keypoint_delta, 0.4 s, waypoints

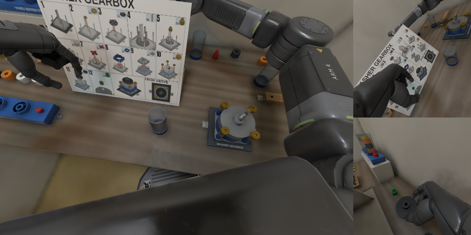R -93 364 538, -58 78 -25, -38 1 92, 25, tips 15 19 125, 15 74 125, 6 44 74, -10 40 66, -21 39 59. L -250 253 212, 0 100 1, -67 1 -74, 21, tips 15 -21 125, 15 -72 126, 6 -43 74, -10 -40 66, -21 -39 60. Base. Head -12 59. Camera 449, 3 91 40, 100 -3 0

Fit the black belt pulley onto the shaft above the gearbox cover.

R464527507498500505502500497t500500500i500499500m500500500r500500500l500500500 L500500500t500500500i500500500m500500500l500500501 B500500500
